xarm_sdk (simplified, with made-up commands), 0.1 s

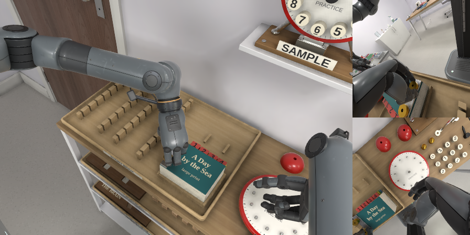R 534 -314 167, -28 81 -52, 16 -50 -85, 45, tips 17 16 123, 26 78 125, 6 78 124, -13 40 66. L 493 -60 99, 0 0 -100, 53 85 0, 15, tips 18 -30 123, 25 -65 124, 6 -58 123, -14 -43 57. Base. Camera 193 -340 727, 50 43 -75, 67 -74 2
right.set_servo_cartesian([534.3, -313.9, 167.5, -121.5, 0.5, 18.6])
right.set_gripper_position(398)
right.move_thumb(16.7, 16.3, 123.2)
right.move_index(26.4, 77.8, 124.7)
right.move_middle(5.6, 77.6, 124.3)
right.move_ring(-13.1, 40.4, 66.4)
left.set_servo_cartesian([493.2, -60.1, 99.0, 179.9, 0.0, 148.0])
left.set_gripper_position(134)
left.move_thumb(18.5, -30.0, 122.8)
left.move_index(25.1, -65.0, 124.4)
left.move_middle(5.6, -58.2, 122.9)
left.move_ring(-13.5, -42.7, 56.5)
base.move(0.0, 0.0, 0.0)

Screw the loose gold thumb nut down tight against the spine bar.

right.set_servo_cartesian([533.7, -314.0, 167.8, -121.5, 0.4, 18.6])
right.set_gripper_position(399)
right.move_thumb(16.8, 16.1, 123.2)
right.move_index(26.1, 77.9, 124.6)
right.move_middle(5.6, 77.7, 124.3)
right.move_ring(-13.2, 40.4, 66.5)
left.set_servo_cartesian([492.4, -60.3, 99.8, 179.9, -0.1, 145.5])
left.set_gripper_position(2)
left.move_thumb(15.4, -49.9, 115.9)
left.move_index(24.1, -50.7, 119.6)
left.move_middle(5.6, -54.8, 120.9)
left.move_ring(-13.4, -42.7, 56.4)
